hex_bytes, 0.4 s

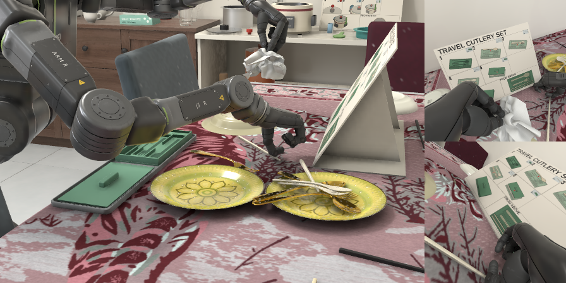R 169 435 1209, 26 96 13, 85 -29 43, 7, tips 18 31 106, 18 63 108, 7 43 74, -10 40 66, -21 39 59. L 144 243 1452, -14 90 -40, -94 0 33, 0, tips 15 -41 125, 24 -50 126, 3 -46 125, -10 -43 56, -22 -42 51. Base. Camera 1197, 0 32 95, 100 1 0

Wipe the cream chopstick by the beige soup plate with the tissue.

80D7E886A800800800ED28008008008008008008008008008008008008008008008018057FD800800800FFF800800800800800800800800800800800800800800800800800800
